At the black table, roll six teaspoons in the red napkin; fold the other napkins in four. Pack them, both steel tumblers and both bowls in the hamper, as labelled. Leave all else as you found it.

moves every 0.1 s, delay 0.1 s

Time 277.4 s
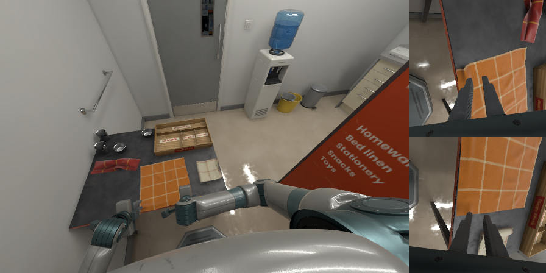C550 R476689311490587549482450585024e564646298 L416690297490586550481449584020e409644181 E488550

R489503521488499497500 L499503522488500497500
R489503521488499498503 L499503522488500497500
R489503521488499497500 L499502522488499497500
R489503521489499498500 L499502522488499497504
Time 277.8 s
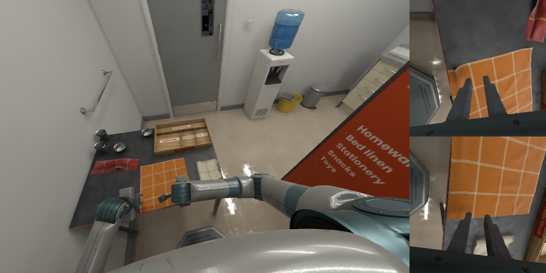C551 R472691318493593536479463591027e560643303 L415691304492592538480462590024e407649198 E488550

R489502521489499498500 L499502522487499497500
R489502521489499498504 L499502522488499498500e496504554
R489502520488499498500 L499502522488499498500
R489502520489499498500 L499501521489499498504
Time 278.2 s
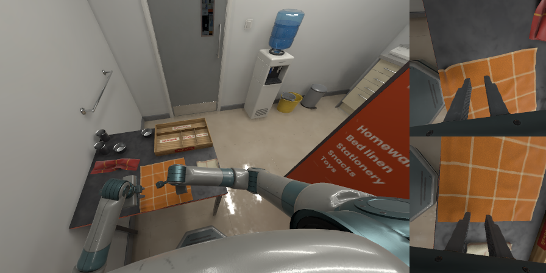C551 R468692325495597523478476595031e555640308 L414692312495597524477476594028e406652216 E488550

R490501518490499498500 L499501519489499497500
R492501516491499498500 L499501517490499497500
R493501514492499498500 L499501515492499498500
R494500512493499499503 L500500513493500499500
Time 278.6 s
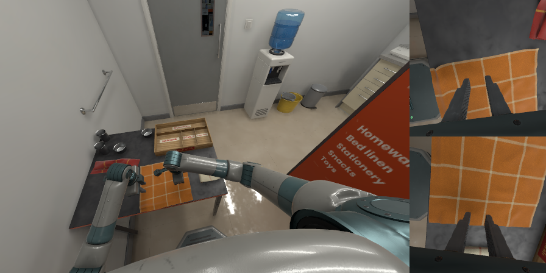C551 R465693332498599511476489596031e549636312 L414693319498599511475489596032e406652231 E488550

R495500511494499499500 L500500511494500499500
R496500508495500499500 L500499509495500499500
R496500507 L500499507496499499500
R497500505498500500500 L500499505497499499500
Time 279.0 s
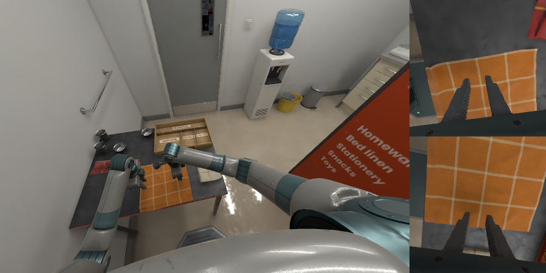C551 R462693336500600502475498597034e545634315 L413694323499600503475497597032e407651240 E488550

hold
R500499501499500500500 L501499501499500500500
L501499500
hold
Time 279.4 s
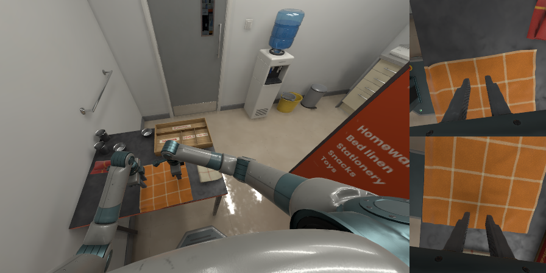C551 R461694337500600500475500597034e544633316 L413694324500600500474500597032e407651243 E488550

hold
R501509500 L501509501
R501518500 L501518501
R501527499 L501527502
